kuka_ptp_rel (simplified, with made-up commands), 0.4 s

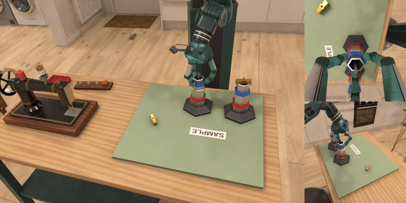R joints 21 -2 121 -18 -82 -155, 379 -150 150, 0 0 -100, -65 76 -1, 44, tips 0 -29 152, 27 16 152, -26 15 152. Torso joints 795. Base. Camera 1161 -284 713, -77 -5 -64, 3 99 -11

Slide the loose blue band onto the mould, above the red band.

PTP_REL {A1 0.03, A2 -0.79, A3 -2.78, A4 -0.19, A5 3.38, A6 1.12}
GRIP(0.0)
